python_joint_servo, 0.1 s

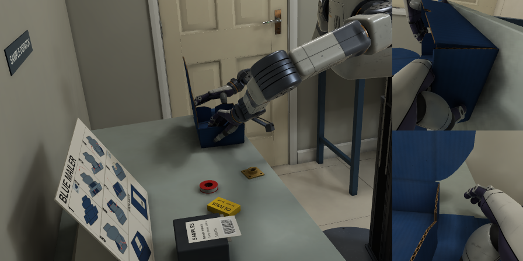R joints -4 45 -13 100 61 -23 19, 542 -283 826, 31 55 -77, 95 -13 29, 96, tips 13 -34 109, 22 124 112, 4 125 113, -12 125 110, -29 121 89. L joints 79 28 -121 105 -4 -31 38, 526 -11 831, 67 -3 -74, 1 100 -3, 4, tips 13 -40 123, 21 -60 125, 4 -59 125, -12 -59 121, -28 -61 109. Torso joints 723. Base. Camera 514 1348 1440, 6 -92 -39, -100 -2 -9
right.servo_j([-0.061, 0.790, -0.220, 1.747, 1.058, -0.394, 0.336])
right.gripper.move(0.096)
right.move_thumb(0.013, -0.034, 0.109)
right.move_index(0.022, 0.124, 0.112)
right.move_middle(0.004, 0.125, 0.113)
right.move_ring(-0.012, 0.125, 0.110)
right.move_little(-0.029, 0.121, 0.089)
left.servo_j([1.378, 0.482, -2.109, 1.834, -0.068, -0.539, 0.664])
left.gripper.move(0.004)
left.move_thumb(0.013, -0.040, 0.123)
left.move_index(0.021, -0.060, 0.125)
left.move_middle(0.004, -0.059, 0.125)
left.move_ring(-0.012, -0.059, 0.121)
left.move_little(-0.028, -0.061, 0.109)
torso.move(0.723)
base.move(0.000, 0.000, 0.000)

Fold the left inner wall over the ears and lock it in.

right.servo_j([-0.064, 0.793, -0.230, 1.740, 1.072, -0.379, 0.319])
right.move_thumb(0.013, -0.038, 0.104)
right.move_index(0.021, 0.124, 0.112)
right.move_middle(0.004, 0.125, 0.114)
left.servo_j([1.377, 0.481, -2.110, 1.831, -0.067, -0.537, 0.664])
left.gripper.move(0.000)
left.move_thumb(0.014, -0.057, 0.115)
left.move_index(0.021, -0.049, 0.121)
left.move_middle(0.004, -0.052, 0.123)
left.move_ring(-0.012, -0.057, 0.121)
